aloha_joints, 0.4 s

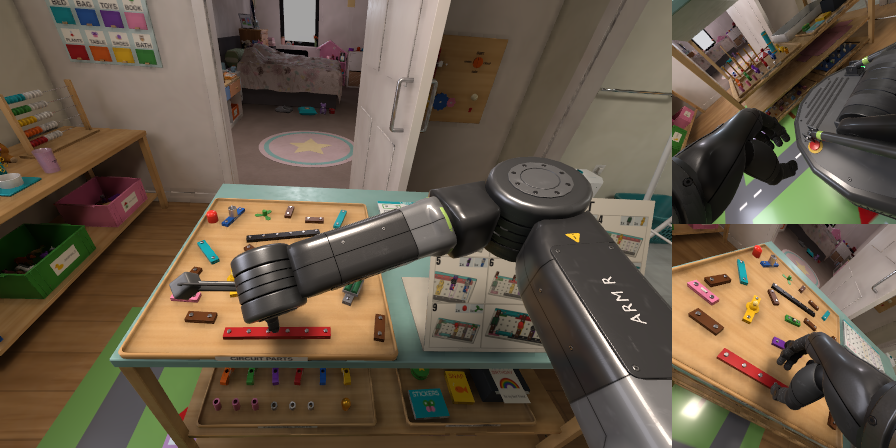R joints 115 23 -106 113 61 -86 109, 504 -54 826, 0 0 -100, 96 -26 0, 31, tips 15 24 124, 24 70 126, 7 69 126, -10 40 66, -21 39 60. L joints -55 23 2 96 128 -27 -128, 23 256 439, 5 -17 -98, -84 53 -13, 31, tips 15 -23 124, 21 -70 126, 4 -70 125, -12 -71 122, -28 -73 109. Torso joints 160. Base. Head -19 25. Camera 180 -29 1255, 76 -29 -58, -32 -95 6
[-0.953, 0.403, 0.028, 1.674, 2.229, -0.468, -2.226, 0.33, 0.015, -0.023, 0.124, 0.021, -0.070, 0.126, 0.004, -0.070, 0.125, -0.012, -0.071, 0.122, -0.028, -0.073, 0.109, 2.002, 0.404, -1.847, 1.979, 1.072, -1.501, 1.901, 0.32, 0.015, 0.024, 0.124, 0.024, 0.070, 0.126, 0.007, 0.069, 0.126, -0.010, 0.040, 0.066, -0.021, 0.039, 0.060, 0.160, 0.000, 0.000, 0.000, -0.328, 0.430]

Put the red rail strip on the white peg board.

[-0.953, 0.403, 0.028, 1.674, 2.229, -0.468, -2.226, 0.32, 0.015, -0.023, 0.124, 0.021, -0.070, 0.126, 0.004, -0.070, 0.125, -0.012, -0.070, 0.122, -0.028, -0.073, 0.109, 1.940, 0.395, -1.883, 1.973, 0.998, -1.482, 1.934, 0.32, 0.015, 0.023, 0.124, 0.023, 0.070, 0.126, 0.007, 0.069, 0.126, -0.010, 0.040, 0.066, -0.021, 0.039, 0.060, 0.160, 0.000, 0.000, 0.000, -0.328, 0.430]
